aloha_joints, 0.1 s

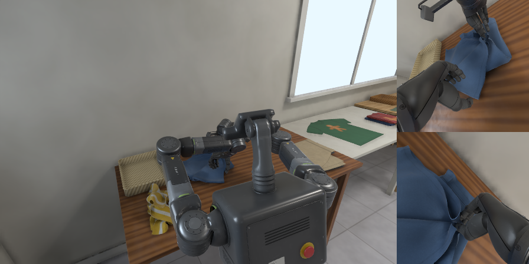R joints 108 21 -88 59 78 -68 29, 717 -115 43, -13 -3 -99, 97 21 -14, 0, tips 15 29 123, 21 44 123, 4 45 124, -12 47 122, -28 88 110. L joints 121 3 -94 99 72 -101 114, 497 -57 87, 0 0 -100, -93 -37 0, 52, tips 15 -13 124, 21 -80 126, 4 -81 126, -13 -80 122, -27 -83 109. Torso joints 131. Base. Camera -303 322 701, 86 -28 -41, -33 -94 -5
[2.111, 0.053, -1.635, 1.725, 1.264, -1.767, 1.991, 0.54, 0.015, -0.013, 0.124, 0.021, -0.080, 0.126, 0.004, -0.081, 0.126, -0.013, -0.080, 0.122, -0.027, -0.083, 0.109, 1.879, 0.359, -1.544, 1.038, 1.353, -1.184, 0.500, 0.00, 0.015, 0.029, 0.123, 0.021, 0.044, 0.123, 0.004, 0.045, 0.124, -0.012, 0.047, 0.122, -0.028, 0.088, 0.110, 0.131, 0.000, 0.000, 0.000]

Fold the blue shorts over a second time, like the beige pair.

[2.104, 0.038, -1.639, 1.722, 1.262, -1.775, 2.015, 0.55, 0.015, -0.013, 0.124, 0.020, -0.081, 0.125, 0.004, -0.081, 0.125, -0.013, -0.080, 0.122, -0.027, -0.083, 0.109, 1.879, 0.359, -1.544, 1.038, 1.352, -1.184, 0.500, 0.00, 0.020, 0.066, 0.106, 0.018, 0.025, 0.112, 0.005, 0.035, 0.119, -0.013, 0.048, 0.122, -0.028, 0.088, 0.110, 0.131, 0.000, 0.000, 0.000]
